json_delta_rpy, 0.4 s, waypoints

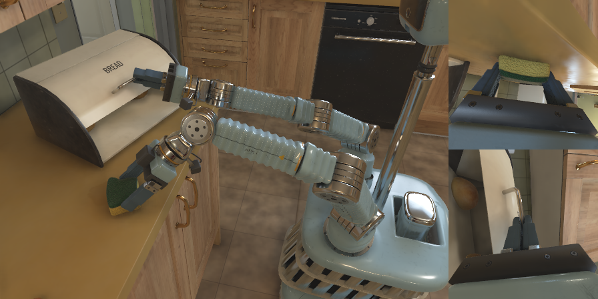R 688 247 1067, 90 34 28, -33 9 94, 8. L 591 518 934, 65 40 -65, -53 84 -1, 76. Camera 210 996 1505, 24 -74 -62, -95 -30 -1

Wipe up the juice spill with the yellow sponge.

{"right": {"position": {"x": -0.1, "y": -0.1, "z": -0.5}, "rotation": {"roll": -0.1, "pitch": 0.1, "yaw": 0.0}, "grip": 0.00}, "left": {"position": {"x": -9.8, "y": 56.9, "z": 19.5}, "rotation": {"roll": 0.0, "pitch": 0.3, "yaw": 0.2}, "grip": 0.80}}
